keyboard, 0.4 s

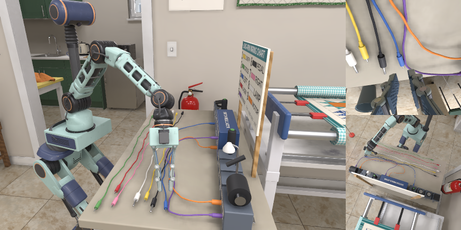R -27 470 620, 3 86 -50, 100 -1 5, 21. Base. Camera 548, 0 35 94, 100 0 0

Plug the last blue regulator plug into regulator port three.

> f19 s4 l3
